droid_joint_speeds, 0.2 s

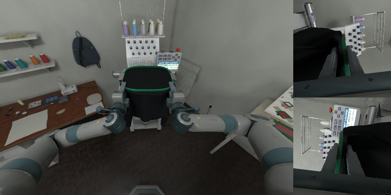R joints 57 39 -83 138 -29 -94 -9, 636 -150 501, 100 1 1, 1 1 -100, 22. L joints 43 33 -66 137 -32 -90 -23, 634 132 501, 100 1 0, 0 -1 100, 25. Torso joints 938. Base. Head 0 43. Camera 143 -4 868, 73 0 -69, 0 -100 0

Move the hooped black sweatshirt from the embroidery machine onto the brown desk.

[0.00, 0.01, 0.00, -0.02, 0.01, 0.02, 0.01, 1.00, 0.01, -0.01, 0.00, -0.02, 0.01, 0.01, 0.00, 1.00, 0.000, -0.094, 0.193, -0.24, 0.00, 0.00]
